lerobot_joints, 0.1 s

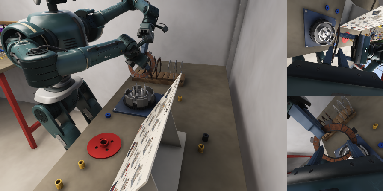R joints 94 38 -94 109 115 -42 -1, 424 30 207, 0 77 -64, 88 -31 -37, 74. L joints 120 48 -113 110 135 -52 46, 425 75 247, 0 -64 -77, 0 -77 64, 17. Torso joints 418. Base. Camera 689 -748 531, -27 81 -52, 95 30 -3
{"right_j1.pos": 94.2, "right_j2.pos": 38.2, "right_j3.pos": -93.6, "right_j4.pos": 108.8, "right_j5.pos": 115.3, "right_j6.pos": -42.0, "right_j7.pos": -1.3, "right_grip.pos": 67, "left_j1.pos": 119.7, "left_j2.pos": 48.2, "left_j3.pos": -113.3, "left_j4.pos": 109.9, "left_j5.pos": 135.2, "left_j6.pos": -51.8, "left_j7.pos": 45.6, "left_grip.pos": 16, "t1.pos": 417.7, "forward.pos": 0.0, "left.pos": 0.0, "turn_left.pos": 0.0}

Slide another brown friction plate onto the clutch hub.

{"right_j1.pos": 94.2, "right_j2.pos": 38.3, "right_j3.pos": -93.6, "right_j4.pos": 108.9, "right_j5.pos": 115.2, "right_j6.pos": -41.9, "right_j7.pos": -1.4, "right_grip.pos": 71, "left_j1.pos": 119.8, "left_j2.pos": 48.3, "left_j3.pos": -113.2, "left_j4.pos": 109.9, "left_j5.pos": 135.3, "left_j6.pos": -51.9, "left_j7.pos": 45.6, "left_grip.pos": 17, "t1.pos": 417.7, "forward.pos": 0.1, "left.pos": 0.0, "turn_left.pos": 0.0}
